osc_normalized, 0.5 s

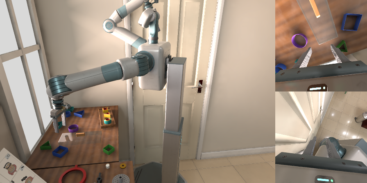R 107 -313 736, -32 -27 -91, -63 77 0, 41. L 653 337 94, 10 1 -100, -16 99 0, 81. Base. Camera -245 1166 807, 31 -87 -38, -94 -33 -2

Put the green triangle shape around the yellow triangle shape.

[0.000, 0.000, 0.000, 0.000, 0.000, 0.000, 0.35, 0.154, 0.563, -0.129, -0.050, 0.122, 0.410, -0.26, 0.000, 0.000, 0.000]
